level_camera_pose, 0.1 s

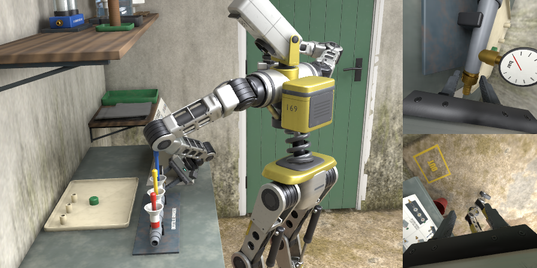R 297 441 1946, 0 100 0, 100 0 -9, 66. L -174 701 1528, -83 56 -6, -56 -83 -2, 46. Base. Camera 1529, -1 32 95, 100 3 0
R574610737500600500600500491066 L456675632417556494444417498046 B500500500

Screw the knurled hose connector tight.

L456675632417556494444417498006
